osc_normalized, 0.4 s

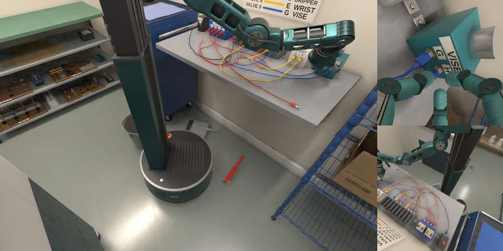R 724 -8 953, 68 41 -61, 74 -38 56, 18, tips 0 -18 153, 15 9 152, -14 8 153. Base. Camera 162 -794 1391, -5 69 -72, 100 4 -3

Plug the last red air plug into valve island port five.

[0.003, -0.005, -0.002, 0.000, 0.000, 0.000, 0.77, 0.000, 0.000, 0.000, 0.000, 0.000, 0.000, 0.000, 0.000, 0.000, 0.000, 0.000, 0.000]
